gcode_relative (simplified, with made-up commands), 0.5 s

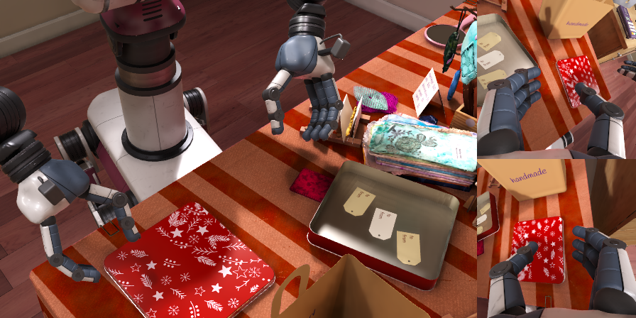R 584 -292 144, 63 31 -71, 23 -95 -21, 56, tips 0 -40 145, 23 34 146, 0 34 146, -23 34 146. L 550 57 189, 58 -45 -68, -23 -89 40, 56, tips 0 40 145, 23 -33 147, 0 -33 147, -23 -33 147. Camera 1020 -348 716, -61 38 -70, 52 85 0

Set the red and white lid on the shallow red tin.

T1 G91 G1 X23.3 Y8.4 Z-45.8 A1.0 B5.7 C-0.5 S54.6
T1 M100 (thumb) 0.0 1.6 0.1
T1 M100 (index) 0.0 2.3 0.3
T1 M100 (middle) 0.0 2.3 0.3
T1 M100 (ring) 0.0 2.3 0.3
T2 G91 G1 X-20.2 Y-56.2 Z-72.4 A0.2 B8.1 C14.1 S55.5
T2 M100 (thumb) 0.0 2.3 0.1
T2 M100 (index) 0.0 -3.3 0.1
T2 M100 (middle) 0.0 -3.3 0.1
T2 M100 (ring) 0.0 -3.3 0.1
